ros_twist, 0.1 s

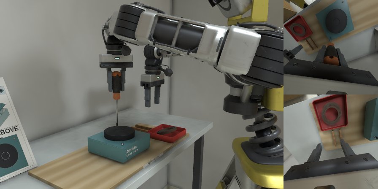R 308 -295 134, 0 -1 -100, 45 89 0, 60. L 426 -153 216, 0 1 -100, 92 40 0, 33. Base. Camera 220 721 368, 13 -97 -19, -99 -13 0

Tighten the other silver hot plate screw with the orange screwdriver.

right_twist: {linear: {x: 0.000, y: 0.000, z: 0.000}, angular: {x: 0.00, y: 0.00, z: 0.00}}
right_gripper: {position: 0.060}
left_twist: {linear: {x: -0.005, y: 0.002, z: 0.000}, angular: {x: -0.03, y: -0.03, z: -2.19}}
left_gripper: {position: 0.023}
cmd_vel: {linear: {x: 0.000, y: 0.000}, angular: {z: 0.00}}
